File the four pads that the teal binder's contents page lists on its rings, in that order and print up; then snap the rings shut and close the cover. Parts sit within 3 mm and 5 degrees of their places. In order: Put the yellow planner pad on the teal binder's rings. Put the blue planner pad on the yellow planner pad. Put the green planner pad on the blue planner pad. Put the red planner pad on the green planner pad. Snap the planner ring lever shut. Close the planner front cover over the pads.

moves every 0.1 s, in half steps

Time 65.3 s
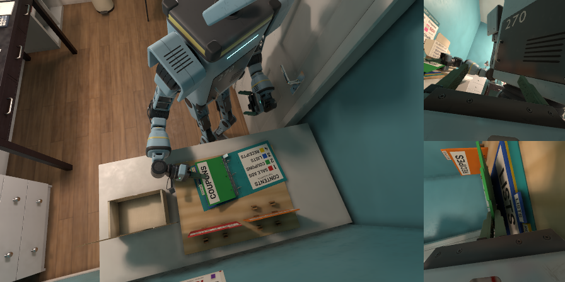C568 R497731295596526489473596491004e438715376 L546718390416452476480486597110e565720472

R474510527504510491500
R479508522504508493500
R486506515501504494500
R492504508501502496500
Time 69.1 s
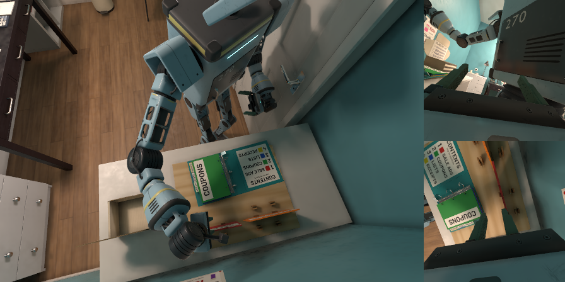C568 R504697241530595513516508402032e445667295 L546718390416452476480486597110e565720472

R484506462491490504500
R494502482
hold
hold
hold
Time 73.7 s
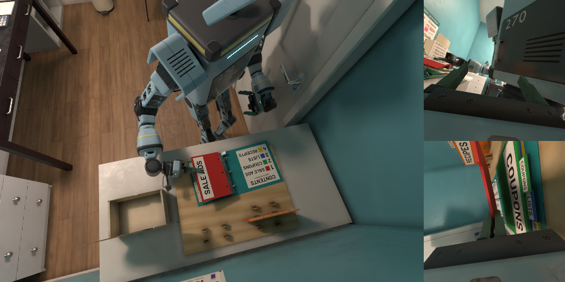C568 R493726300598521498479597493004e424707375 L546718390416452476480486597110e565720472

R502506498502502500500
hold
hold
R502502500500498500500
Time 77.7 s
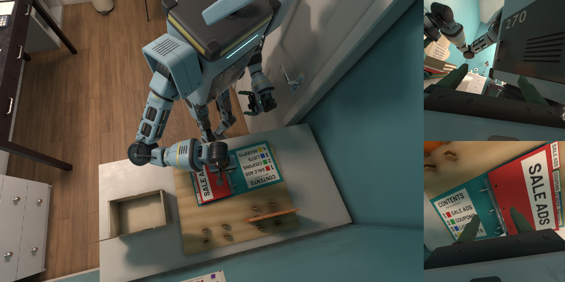C568 R524721298518597486403516481066e436686310 L545718390416452476480486597110e565720472

R536546512460486524500e568528490
R516536510468488516500
R500526508481492510500
R495510503491496504500
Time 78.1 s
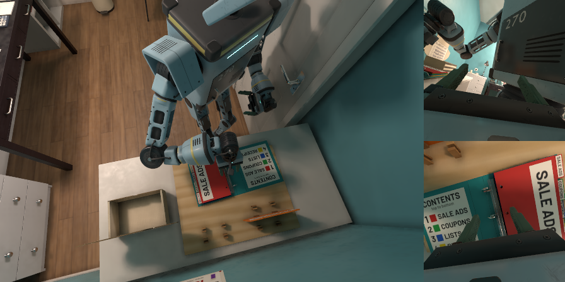C568 R527727300510594468404500473066e446690309 L545718390416452476480486597110e565720472

hold
R500502500
hold
hold
R498506500500498500500
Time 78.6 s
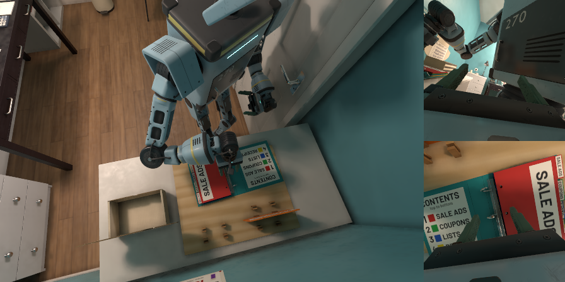C568 R527728300510594467404500472066e446691309 L546718390416452476480486597110e565720472

R494516501
R494526501500498500500
R496532499
R498532500
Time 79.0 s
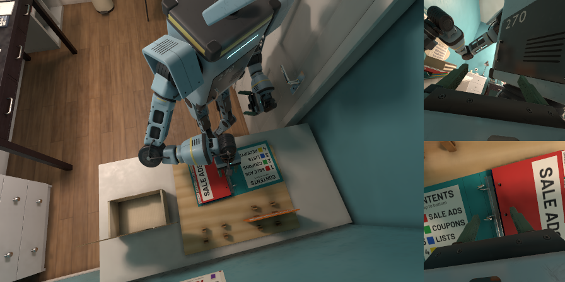C568 R525734300510594467404500471066e444691310 L545718390416452476480486597110e565720472

R500528500
R500520500
hold
R500506500502500500464
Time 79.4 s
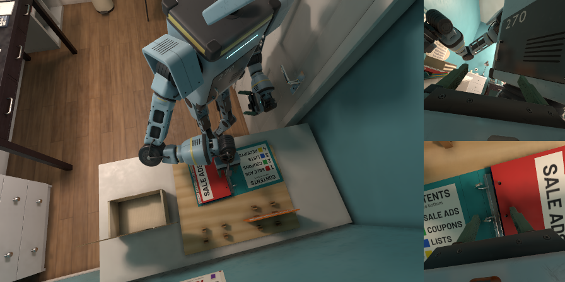C568 R525736300510594467404500471065e443692312 L546718390416452476480486597110e565720472

hold
hold
hold
hold
hold
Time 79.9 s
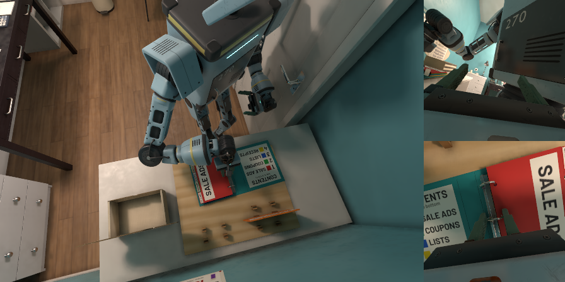C568 R525736300510594468404500471035e443692311 L545718390416452476480486597110e565720472

R502502502500500500515
R502498502500500500540
R500484500500500500540
R500468500500500498540
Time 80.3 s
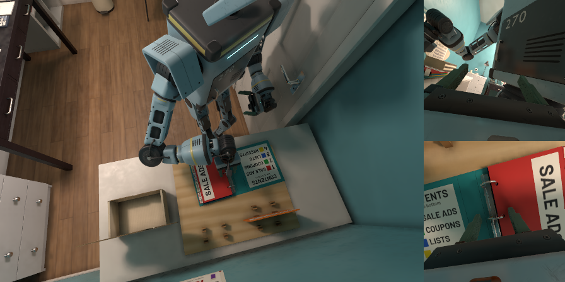C568 R525735300510594467404500471066e443692311 L546718390416452476480486597110e565720472

R507456506504498499529
R520454512508498500500
R549460531515496499500
R575474549523494499500e584518492
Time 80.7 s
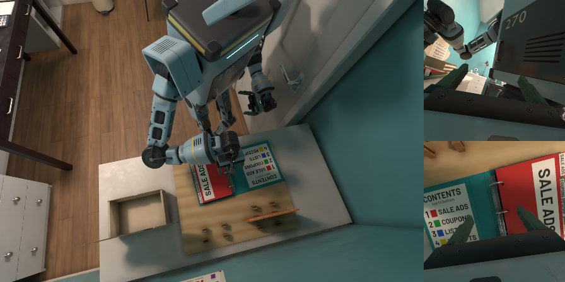C568 R530726303511596473405503469095e450692309 L545718390416452476480486597110e565720472

R592492567528492502500e602504481
R600508577529494506500e612486473
R599524583524498513500e624476476
R593534582514502519500e630470485
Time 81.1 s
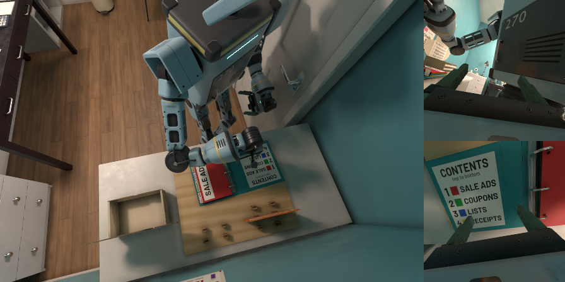C568 R551727319507600493406504466095e474691305 L545718390416452476480486597110e565720472

R587538582504504521500e637464499
R583534579495506521500e639464518
R575526571489506520500e634462533
R564518563486504517500e619458538
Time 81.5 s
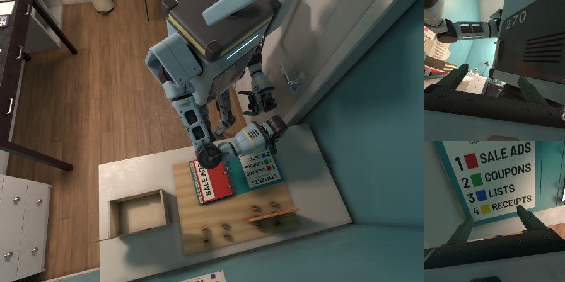C568 R569734336490599490405487470095e504683308 L546718390416452476480486597110e565720472

R544512544487502512500e581472534
R521510525492502507500e542492525
R506506511
hold
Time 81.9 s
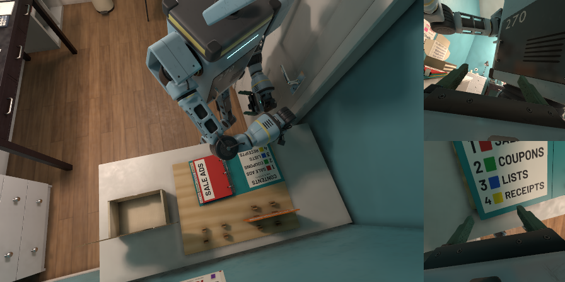C568 R575736342483597484406479473095e516679313 L546718390416452476480486597110e565720472

hold
hold
R496512499
R494524499500498502500
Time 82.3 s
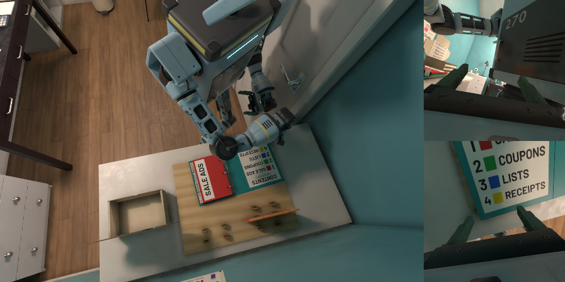C568 R574738342483597484406479472095e516680313 L546718390416452476480486597110e565720472

R492530498
R492526498502498500500
R488516497
R488506497
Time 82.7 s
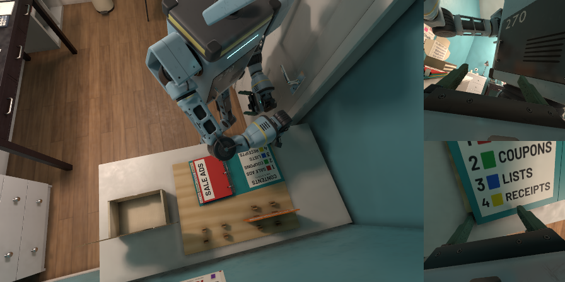C568 R573742342484597485406480471095e514682314 L546718390416452476480486597110e565720472

R484506497
R483502494
R484492488
R485480482497502503500
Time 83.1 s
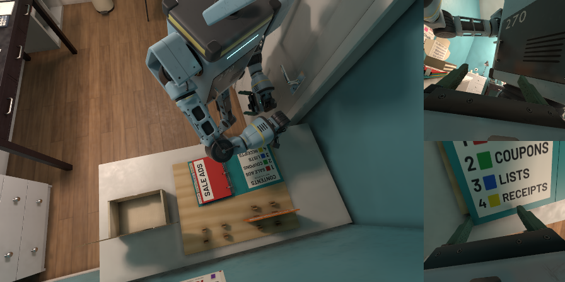C568 R570741340483597485407479471095e511682312 L545718390416452476480486597110e565720472

R485462476498504502500e493474476
R483450476500504502500e494452464
R479444475499504504500e495436458
R475440476499504504500e493428458
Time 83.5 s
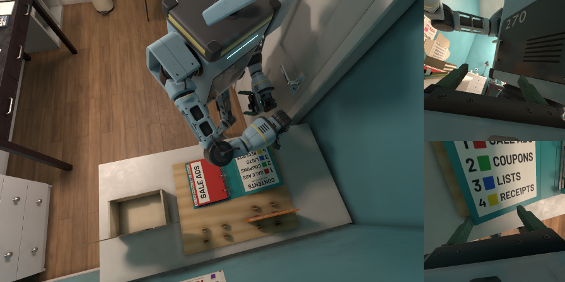C568 R566730335481597484406478474095e510673305 L546718390416452476480486597110e565720472

R469434475e487416454
R461424473499504504500e479412456
R452418477501504504500e470412459
R443416479503502503493e455422462
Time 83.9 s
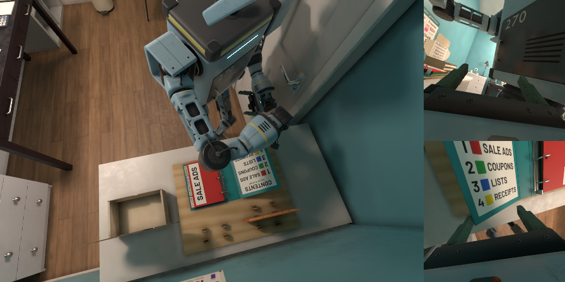C568 R557714330479597485406476476095e506654296 L546718390416452476480486597110e565720472

R431422479506502499500e437426462
R420428474507502497480e414436463
R415448459510502492500e385462465
R417468441514500485477e355484472
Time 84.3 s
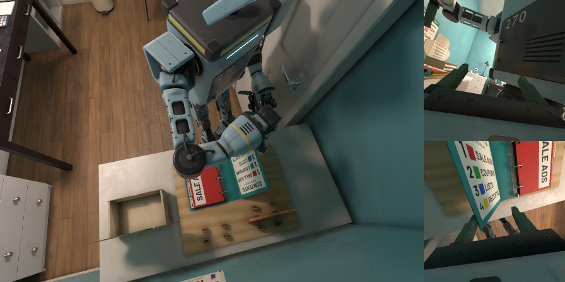C568 R540700322484598491405482476066e487642288 L546718390416452476480486597110e565720472

R422488426515500477500e331498486
R428500417515502468476e321502506
R430506415514502462500e314504529
R429504421511500457491e317498552
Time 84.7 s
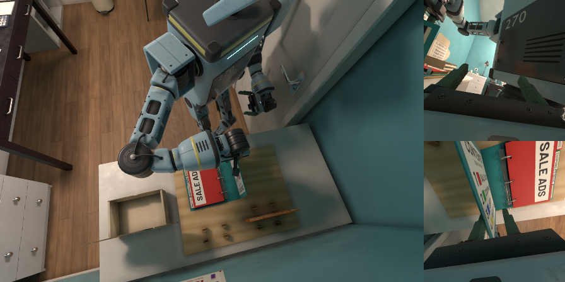C568 R525700305509600503403509475029e448642288 L546718390416452476480486597110e565720472

R426502435510500453500
R419508450513500452504
R411516466509502451500
R410526482504504452509
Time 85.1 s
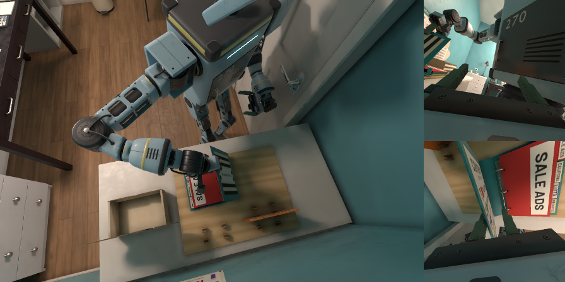C568 R507703296543589511413545478038e413638308 L545718390416452476480486597110e565720472

R413538497501504459500
R420546503499504467507e436482586
R431554506497504475500e457496566
R440556505498504479503
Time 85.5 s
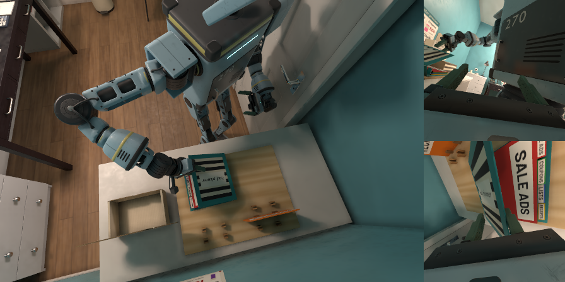C568 R490713298563577509425564481048e398634327 L545718390416452476480486597110e565720472

R448556505499504484500
R456554503499502485500
R467550501500500490500
R472542498499500494500
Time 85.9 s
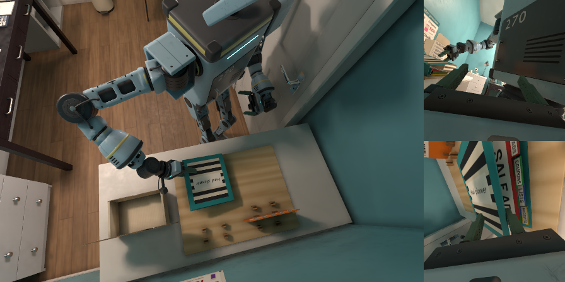C568 R482724298571570508432571483047e395639333 L545718390416452476480486597110e565720472

R470532496
R464522494500500500503
R457512493
R451502491500500500500
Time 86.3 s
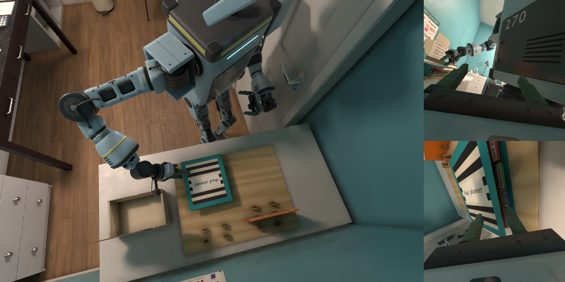C568 R473728296571570508432572483050e393641336 L546718390416452476480486597110e565720472

R455478492
R463452492500500500534
R475426494
R488408499
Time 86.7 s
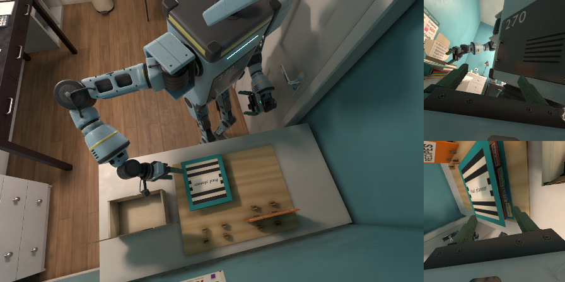C568 R466716295571570508432571483084e390638344 L545718390416452476480486597110e565720472

R498420502
R502444500
R502472500
R500490500
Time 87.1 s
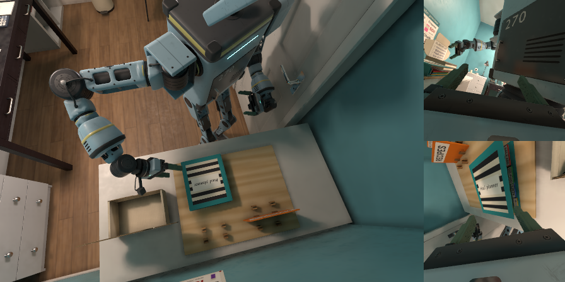C568 R466706295571570508432571483084e389633349 L546718390416452476480486597110e565720472

hold
hold
hold
hold
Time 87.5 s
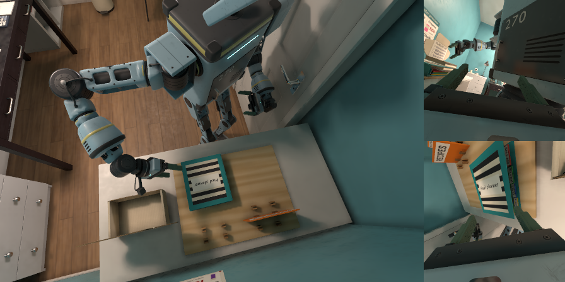C568 R466706295571570508432571483084e389633349 L546718390416452476480486597110e565720472

hold
hold
hold
hold
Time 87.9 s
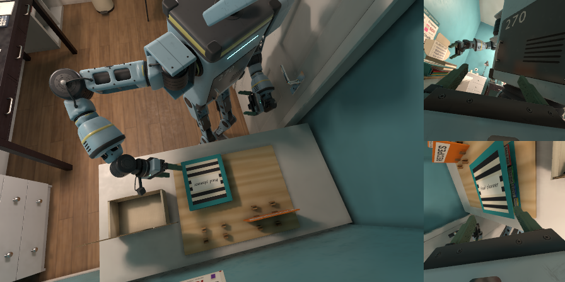C568 R466706295571570508432572483084e389633349 L545718390416452476480486597110e565720472

done
